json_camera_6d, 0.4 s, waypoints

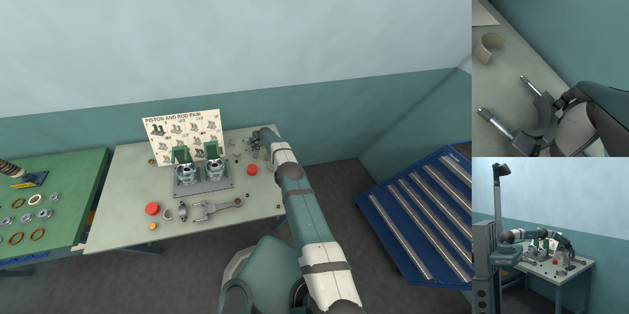R 134 -93 1065, 6 57 82, -17 -81 57, 41, tips 15 9 124, 15 85 125, 6 44 75. Base. Head 40 55. Camera 841, 0 -57 -82
{"arm": {"position": [0.134, -0.093, 1.065], "rotation": [-0.984, 0.173, -0.043, -0.167, -0.807, 0.567], "gripper": 0.041, "thumb": [0.015, 0.009, 0.124], "index": [0.015, 0.085, 0.125], "middle": [0.006, 0.044, 0.075]}, "base": [0.000, 0.000, 0.000], "head": [0.699, 0.961]}

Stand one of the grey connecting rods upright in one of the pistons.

{"arm": {"position": [0.134, -0.093, 1.065], "rotation": [-0.984, 0.173, -0.043, -0.167, -0.807, 0.567], "gripper": 0.030, "thumb": [0.015, 0.016, 0.124], "index": [0.015, 0.076, 0.125], "middle": [0.006, 0.043, 0.075]}, "base": [0.000, 0.000, 0.000], "head": [0.698, 0.961]}
